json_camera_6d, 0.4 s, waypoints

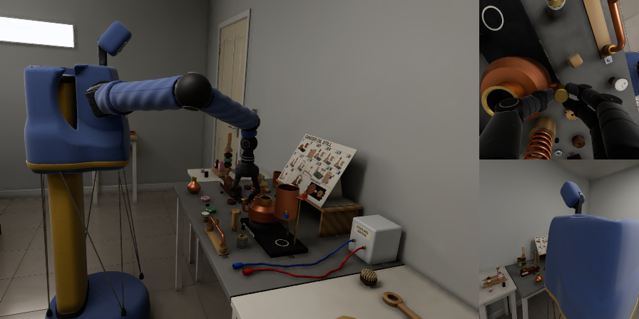R 25 182 1465, -6 97 24, -99 -10 12, 14, tips 0 -18 175, 15 20 177, -15 17 177. Base. Camera 656, 7 -97 -23
{"arm": {"position": [0.025, 0.182, 1.465], "rotation": [-0.139, 0.230, -0.963, -0.988, -0.095, 0.120], "gripper": 0.014, "thumb": [0.000, -0.018, 0.175], "index": [0.015, 0.020, 0.177], "middle": [-0.015, 0.017, 0.177]}, "base": [0.000, 0.000, 0.000]}

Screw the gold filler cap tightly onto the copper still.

{"arm": {"position": [0.023, 0.181, 1.463], "rotation": [-0.798, 0.090, -0.595, -0.598, -0.235, 0.766], "gripper": 0.000, "thumb": [0.000, 0.012, 0.158], "index": [0.015, -0.007, 0.166], "middle": [-0.015, -0.005, 0.167]}, "base": [0.000, 0.000, 0.000]}
